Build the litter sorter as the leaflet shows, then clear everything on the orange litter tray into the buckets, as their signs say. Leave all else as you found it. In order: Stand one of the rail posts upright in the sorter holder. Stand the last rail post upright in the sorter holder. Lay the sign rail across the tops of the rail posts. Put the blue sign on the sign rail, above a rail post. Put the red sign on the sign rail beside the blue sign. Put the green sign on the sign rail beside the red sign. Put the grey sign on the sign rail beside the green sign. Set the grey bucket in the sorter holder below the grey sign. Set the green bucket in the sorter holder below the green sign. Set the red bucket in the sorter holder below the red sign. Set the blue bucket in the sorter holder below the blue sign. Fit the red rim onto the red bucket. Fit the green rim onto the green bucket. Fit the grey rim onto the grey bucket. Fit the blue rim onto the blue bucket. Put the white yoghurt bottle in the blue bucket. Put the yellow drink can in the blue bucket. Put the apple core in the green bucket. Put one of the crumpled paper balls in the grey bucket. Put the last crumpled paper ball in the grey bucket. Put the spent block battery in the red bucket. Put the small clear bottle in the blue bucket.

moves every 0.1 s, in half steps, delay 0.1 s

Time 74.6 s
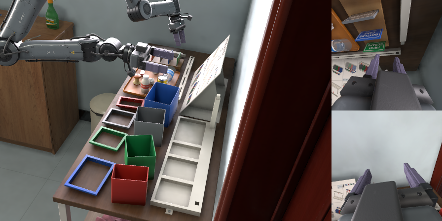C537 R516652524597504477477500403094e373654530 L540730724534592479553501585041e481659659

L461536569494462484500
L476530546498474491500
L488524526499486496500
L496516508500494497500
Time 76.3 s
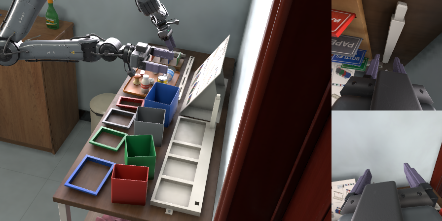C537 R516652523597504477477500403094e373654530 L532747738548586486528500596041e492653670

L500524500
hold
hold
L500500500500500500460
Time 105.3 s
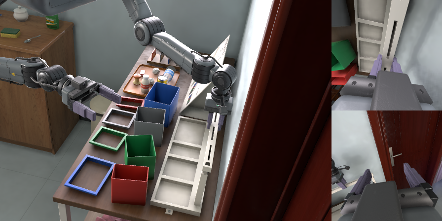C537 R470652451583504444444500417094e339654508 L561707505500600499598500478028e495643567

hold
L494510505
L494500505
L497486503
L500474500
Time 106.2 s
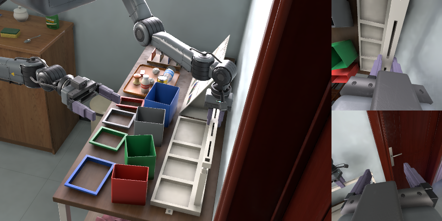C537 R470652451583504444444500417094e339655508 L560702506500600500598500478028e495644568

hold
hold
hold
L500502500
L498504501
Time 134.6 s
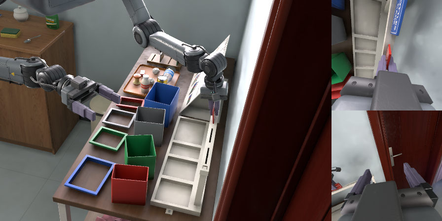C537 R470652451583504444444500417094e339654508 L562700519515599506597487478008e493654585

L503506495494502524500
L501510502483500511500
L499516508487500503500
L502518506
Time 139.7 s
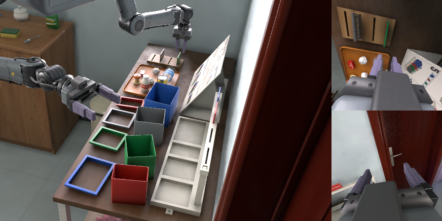C537 R470652451583504444444500417094e339654508 L539727697500600499597500474028e476662633

L504522546
L502518522
L501514504
L502510499
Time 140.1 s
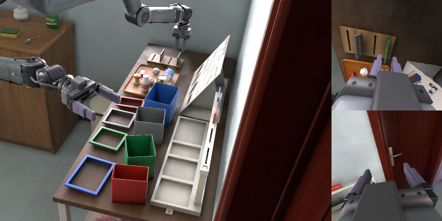C537 R470652451583504444444500417094e339654508 L540732708500600499597500474028e480657643

hold
hold
L500500500
hold
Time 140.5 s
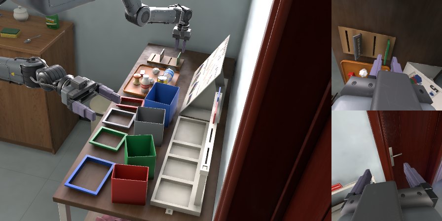C537 R470652451583504444444500417094e339654508 L540733708500600499597500474028e481657643

hold
L500510500
L500520500
L498534501
L500548503
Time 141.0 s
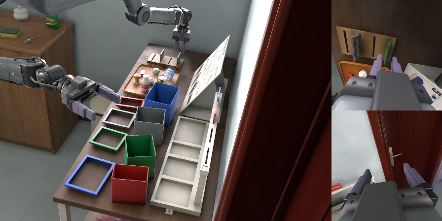C537 R470652451583504444444500417094e339654508 L540736708500600499597500474028e481657644

L500554503
L500550500502502499500
L500538500
L500524500
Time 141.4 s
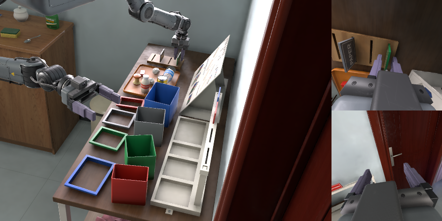C537 R470652451583504444444500417094e339654508 L540747708500600500596500474028e484653648

L500510500
hold
L500500500500500500471
L500500500
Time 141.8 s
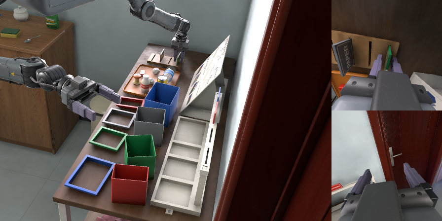C537 R470652451583504444444500417094e339654508 L539750708500600500596500474028e485652649

hold
hold
hold
hold
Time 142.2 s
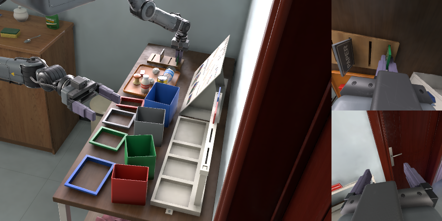C537 R470652451583504444444500417094e339654508 L540749708500600500596500474009e485652649

L500498500
L500488500
L500476500
L500472500
L500474500
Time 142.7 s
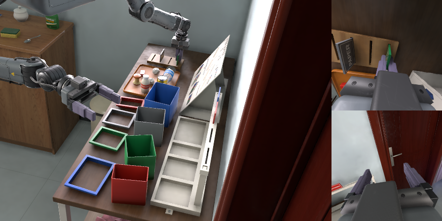C537 R470652451583504444444500417094e339654508 L540747708500600500596500474008e484654648

L498482501
hold
hold
hold
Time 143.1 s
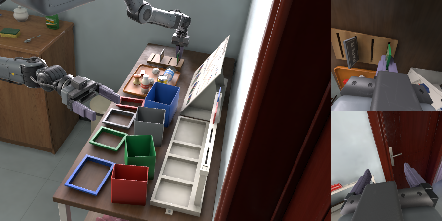C537 R470652451583504444444500417094e339654508 L539743708500600500596500474008e482655646

L504492489
L504482473
L504472445500498497500
L506464420
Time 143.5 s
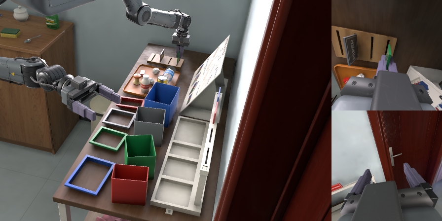C537 R470652451583504444444500417094e339654508 L540742707500600500596500474008e481657643

L509456399499500496500
L510450387499500496500
L511448382499498496500
L510450380499498496500
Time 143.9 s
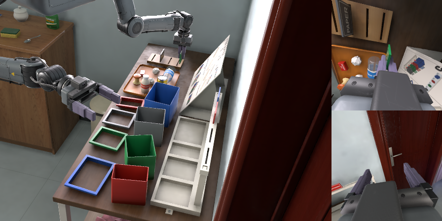C537 R470652451583504444444500417094e339654509 L542731685504600501597496474008e472665625

L510452380498500494500
L511454379498500494500
L510458377501500494500
L507462377501500494500
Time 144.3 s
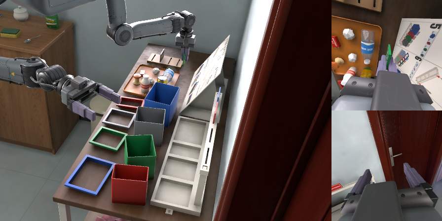C537 R470652451583504444444500417094e339654509 L544720658508600500597492475008e462668611

L506466376498498494500e457500473
L509468376498498494500
L509468376499500493500
L507472374499500493500
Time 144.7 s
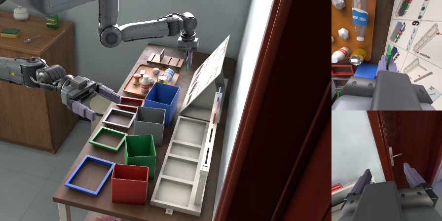C537 R470652451583504444444500417094e339654509 L545712631513599501596488476008e451668607

L506474373498500494500
L506476373498500494500
L505478371499498493500
L505480371499498493500
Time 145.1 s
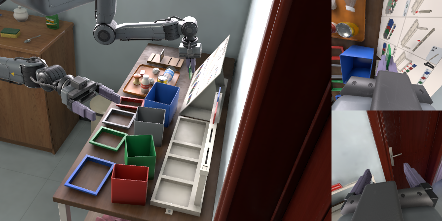C537 R470652451583504444444500417094e339654508 L547706603518598500596483477008e448668614

L505480374499500493500
L506480373499500493500
L505478371501500494500
L506476373499500496500
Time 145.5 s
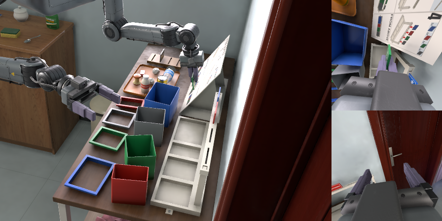C537 R470652451583504444444500417094e339654508 L547701575524597501595477477008e460667622

L509476373498500494500
L509474373499500493500
L509468376499500493500
L509464376499500493500
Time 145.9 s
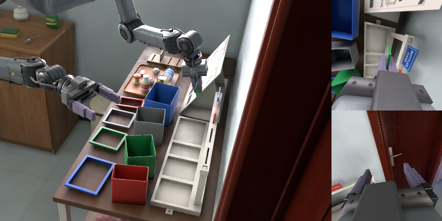C537 R470652451583504444444500417094e339654509 L549696547528596501594473478008e478664615

L510460377499498493500
L512454380501498494500
L515448384501500494500
L516448388499500493500
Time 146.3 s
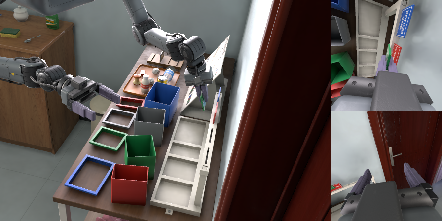C537 R470652451583504444444500417094e339654509 L551687520533594502592468479008e493657597

L516472403499500493500
L513504419
L510546443499500496500
L506572464
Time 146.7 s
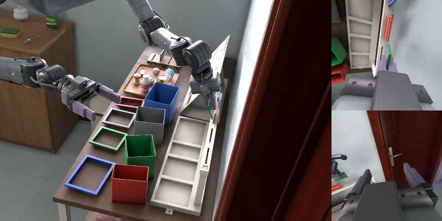C537 R470652451583504444444500417094e339654509 L555681498537593502591465479008e499648578

L501572486
L499552496
L500534500
L500520500
